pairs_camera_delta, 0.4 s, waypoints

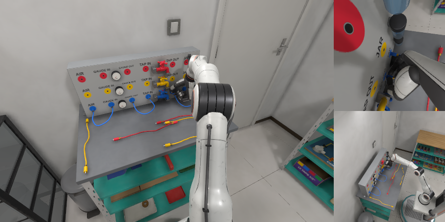R 34 -111 1003, -79 30 54, 62 42 66, 0, tips 22 53 153, 25 83 156, 9 61 102, -14 59 88, -31 56 81. Base. Head -23 38. Camera 586, 0 -78 -62

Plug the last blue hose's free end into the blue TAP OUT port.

position x=-3 y=+0 z=+0 rotation rx=-0.2 ry=+0.0 rz=-0.2 grip=+6 thumb thumb_x=+5 thumb_y=-7 thumb_z=+2 index index_x=-1 index_y=+2 index_z=+0 middle middle_x=+0 middle_y=+0 middle_z=+3 ring ring_x=+0 ring_y=+0 ring_z=+4 little little_x=+1 little_y=+0 little_z=+3 | base forward=+0 left=+0 turn_left=+0.0
